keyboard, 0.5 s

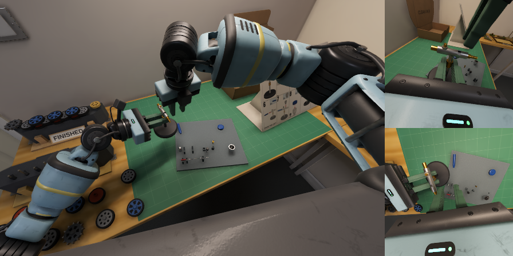R -48 324 345, -11 97 20, 86 0 52, 24. L -99 373 355, 80 21 56, 55 9 -83, 13. Base. Head -11 50. Camera 1344, 0 77 64, 100 0 0

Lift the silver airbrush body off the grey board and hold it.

R> d88 f69 s6 i3 e4 j1 L> a14 r1 i24 j16 x13
